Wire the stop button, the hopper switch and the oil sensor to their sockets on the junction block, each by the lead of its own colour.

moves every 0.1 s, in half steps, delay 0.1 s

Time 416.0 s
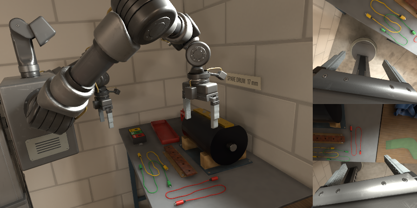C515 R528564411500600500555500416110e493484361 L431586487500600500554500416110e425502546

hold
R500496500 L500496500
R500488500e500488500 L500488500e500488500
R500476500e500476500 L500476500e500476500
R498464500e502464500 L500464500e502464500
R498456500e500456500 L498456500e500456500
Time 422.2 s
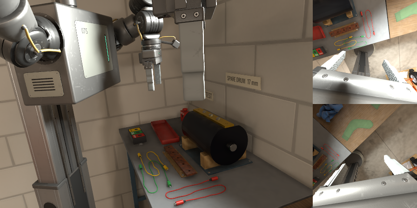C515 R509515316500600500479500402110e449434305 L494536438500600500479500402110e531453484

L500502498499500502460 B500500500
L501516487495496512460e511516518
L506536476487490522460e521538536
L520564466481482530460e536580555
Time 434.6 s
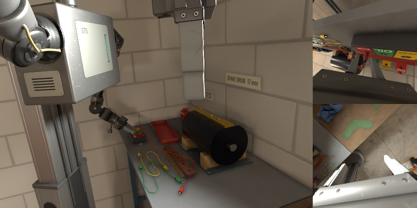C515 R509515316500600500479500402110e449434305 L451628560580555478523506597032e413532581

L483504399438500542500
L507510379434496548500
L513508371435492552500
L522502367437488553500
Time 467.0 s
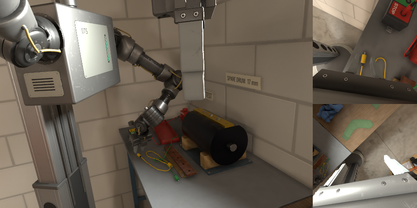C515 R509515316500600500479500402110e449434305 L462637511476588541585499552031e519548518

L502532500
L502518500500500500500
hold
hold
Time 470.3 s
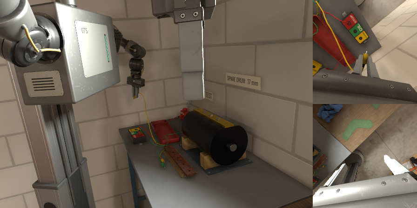C515 R509515316500600500479500402110e449434305 L458578590485598515413480545014e422473593

L554472559507420471500
L557480556507420469500
L561490546507420469500
L562498540507422469500
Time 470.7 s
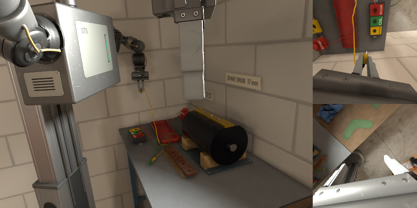C515 R509515316500600500479500402110e449434305 L468572602497599514400498492014e418473592

L566510531506420467500e504534507
L566522525506422466500e508544508
L572536515503422462500
L572546507503424462500
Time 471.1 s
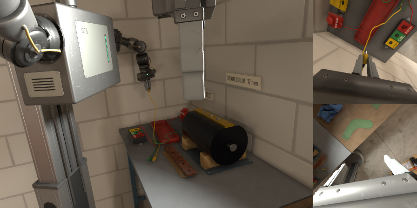C515 R509515316500600500479500402110e449434305 L480573608509598520421519442014e420479593

L580564497500424461500
L586578489500426459500e555558513
L590592480500432459500e575562510
L590600473500440461500e604546511
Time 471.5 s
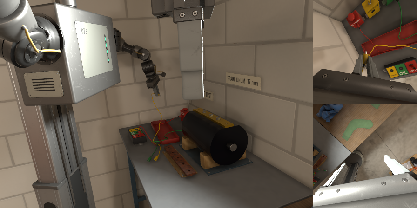C515 R509515316500600500479500402110e449434305 L496585609522593529467535412014e428489596

L587606470499448465500e650520508
L583606469499458469500e692506493
L578608466498468476500e703522470
L580612464497474480500e683558450
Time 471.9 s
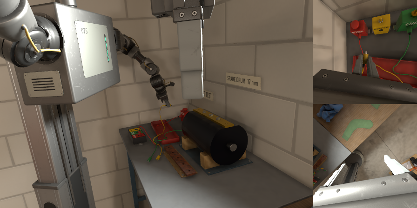C515 R509515316500600500479500402110e449434305 L513605604532587539509538408014e455494597

L577606468498480484500e637580445
L569606472497486488500e599592444
L560586483
L547556497500498498500
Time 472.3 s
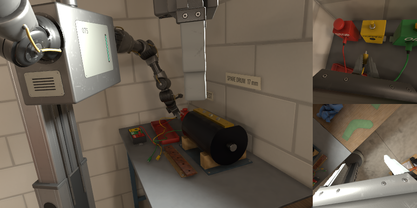C515 R510515316500600500479500402110e449434305 L529626598536583543527534410014e485508587

L529528501
hold
hold
hold
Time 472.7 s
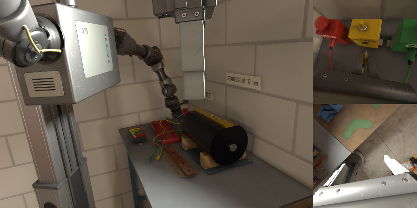C515 R510515316500600500479500402110e449434305 L535634598536583543528534410014e491515582

L498500500
hold
hold
hold
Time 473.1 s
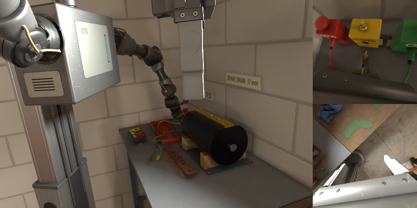C515 R509515316500600500479500402110e449434305 L535634598536583543528534410014e491515582

hold
hold
hold
hold
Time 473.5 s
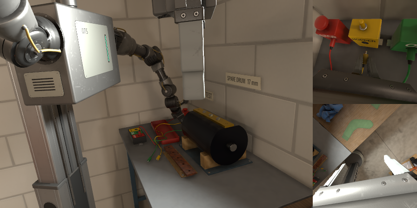C515 R509515316500600500479500402110e449434305 L535634598536583543528534410014e491515582

L513498511
L524494521500500502500
L526494522
L522498513
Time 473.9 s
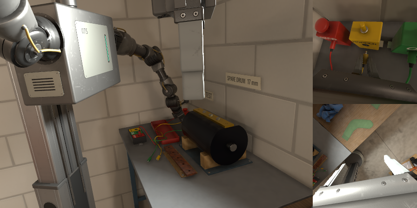C515 R509515316500600500479500402110e449434305 L537634600536583543528534410014e492515582

L518500508
L520500505
L520498507
L527498510
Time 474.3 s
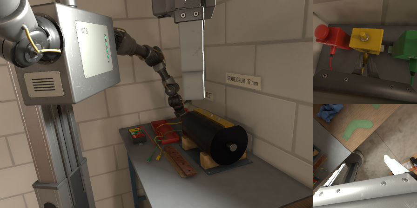C515 R509515316500600500479500402110e449434305 L540634601534584543527535410014e493516581

hold
hold
hold
L523502509
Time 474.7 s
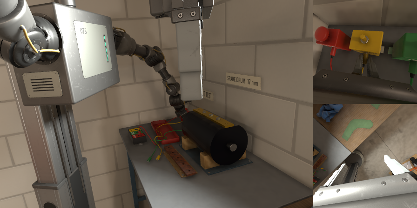C515 R509515315500600500480500402110e449434305 L541633602534584543527535410014e493516580

L525502508
L525502508
hold
hold
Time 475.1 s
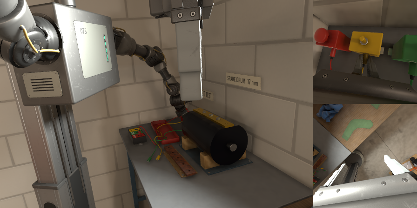C515 R509515315500600500479500402110e449434305 L542633602534584543527535410013e494516580

L509502502
L500500500
L498500499
L498500499500500498500
hold
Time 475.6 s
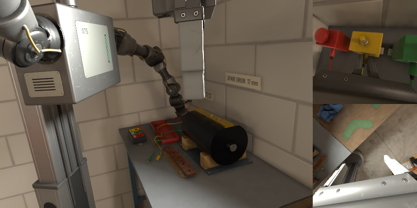C515 R510515316500600500479499402110e449434305 L542633602535583543528535410013e493516581

hold
hold
L501500498500500500519
L502500500
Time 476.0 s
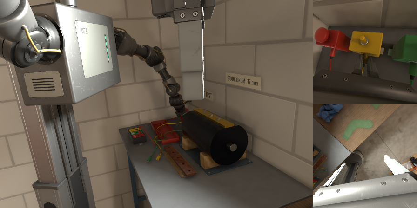C515 R509515316500600500479500402110e449434305 L542633602535583543528534410013e493516580

hold
hold
hold
hold
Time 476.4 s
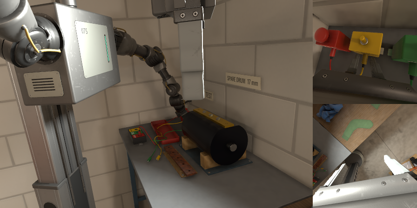C515 R509515316500600500479500402110e449434305 L542633602535583543528535411032e493516580

hold
hold
L491480490
L482458478
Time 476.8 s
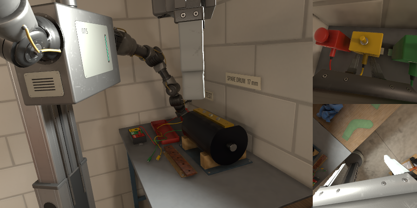C515 R509515316500600500479500402110e449434305 L542633602535583543528534410032e493516580

L469434460498506500500
L458422440495514505500
L448430416491534513500
L442448393486552520500
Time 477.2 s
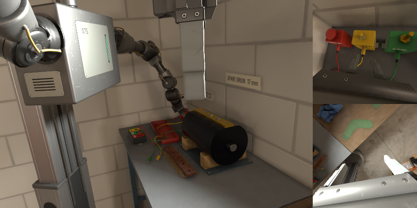C515 R509515316500600500479500402110e449434305 L536620593536585539522533408032e486507587

L438472384484568525500
L438488377482574525500
L438504377481578523500
L434512376481580521500
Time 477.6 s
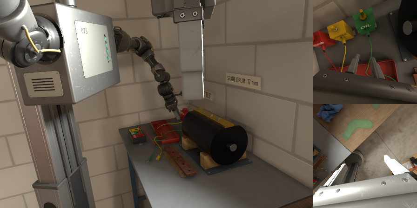C515 R509515316500600500479500402110e449434305 L524615570534593514475523406032e476500592

L430518379480580519500
L428520378479580516500
L426526378479580514500
L424528377478580510500e537530482
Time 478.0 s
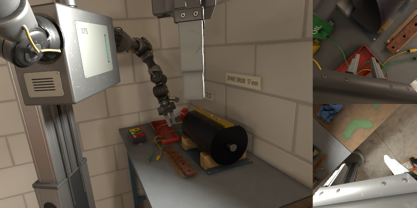C515 R509515316500600500479500402110e449434305 L510618547522596486428507431032e476501592

L423528381475578508500e547538474
L421528382475576506500
L420530386474574502500e541558467
L416532387471572499500
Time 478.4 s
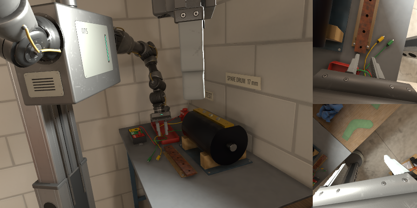C515 R509515316500600500479500402110e449434305 L495624523504593463403495477032e484508587

L420530396470568497500
L427526405472562497500
L442518426476548496500
L458512449483532496500
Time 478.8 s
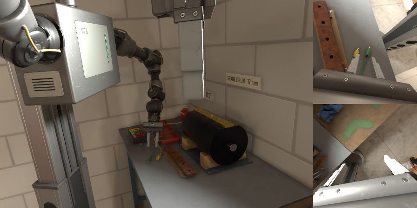C515 R509515316500600500479500402110e449434305 L480630503485585449403497523032e492521580

L477506475491516498500
hold
L498500500
hold
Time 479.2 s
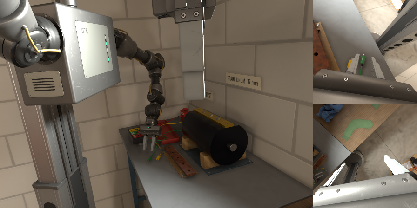C515 R509515316500600500479500402110e449434305 L476631498481582446406500533032e494526576

hold
hold
L501520498500498500500
L501542498
L500552498500496500500
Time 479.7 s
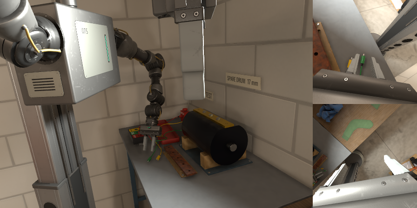C515 R509515316500600500479500402110e449434305 L476632498481582446405500532032e494526576

L500546498
L500538498
L500530500
L498518500e505512488
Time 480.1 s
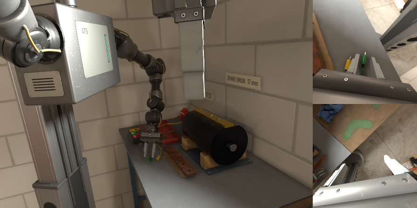C515 R509515316500600500479500402110e449434305 L476641498482582445405500531032e494533572

hold
hold
L500500500500500500467
hold
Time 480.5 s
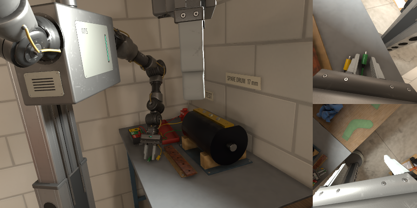C515 R509515316500600500479500402110e449434305 L476644498482582445405500531032e495534571

hold
hold
hold
hold
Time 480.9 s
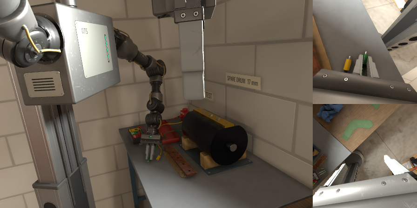C515 R509515316500600500479500402110e449434305 L476644498482582445405500531013e495534570

hold
hold
L502478508
L507454519501500498500
L517426535503502489500
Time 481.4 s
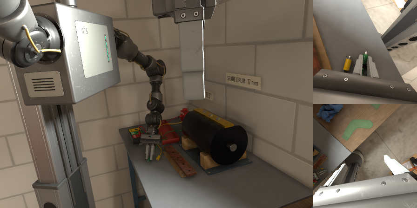C515 R509515316500600500479500402110e449434305 L476643498482582445405500531013e495533571

L524408548505506480500
L529396565509510471500
L530398579514514459500
L532408593524518447500
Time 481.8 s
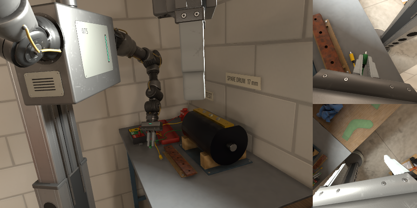C515 R509515316500600500479500402110e449434305 L480626507490586449406510534013e488518583

L530420602530524439500
L528436611537526435500
L523448616542528436500
L512466614545526441500
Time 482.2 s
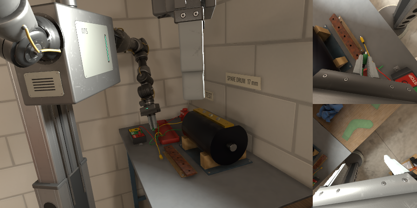C515 R509515316500600500479500402110e449434305 L486610526518592465422535551013e469499594

L505476610548524445500
L495490602549520450500
L486498598551520456500e517576487
L478504586546516462500e507596486
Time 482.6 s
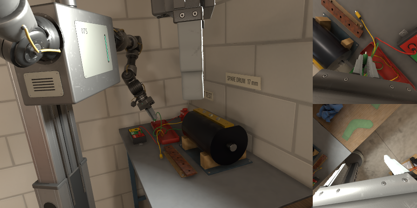C515 R509515316500600500479500402110e449434305 L487604547548587488447540575013e463496596

L475506564538512472500
L473508542526506481500
L483508521516502488500e476544496
L484510517512502491500e459528500
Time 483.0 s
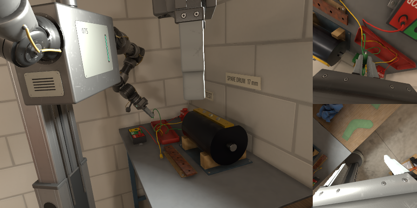C515 R509515316500600500479500402110e449434305 L483605560563578503461528587013e464510593

L482510517513502493500e445518503
L482506519513504493500e447512503
L482506519513504493500e445512502
L485506520512502491500e445510502
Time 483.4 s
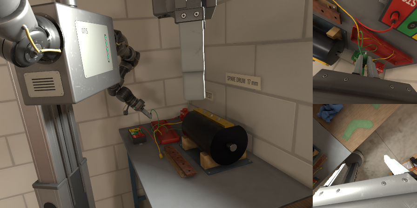C515 R509515316500600500479500402110e449434305 L480607563567574509463523590013e455514594

L484506518512502491500e446512499
L473512523516504490500e433518494
L443530535526504487500e390536482
L415548546533504483500e353552465
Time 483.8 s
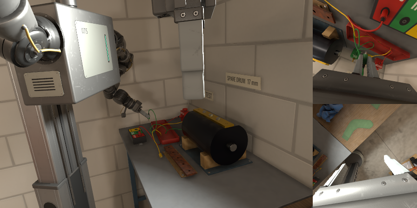C515 R509515316500600500479500402110e449434305 L476608567572569513467517593013e444517594

L404558543529504484500e348554452
L413562532522502490500e369546446
L441558519e408536453
L471544509504500499500
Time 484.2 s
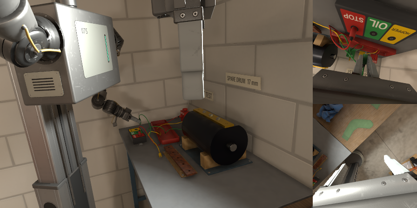C515 R509515316500600500479500402110e449434305 L459619575578558523471502596013e417526585

L492526502
L500510500
hold
hold
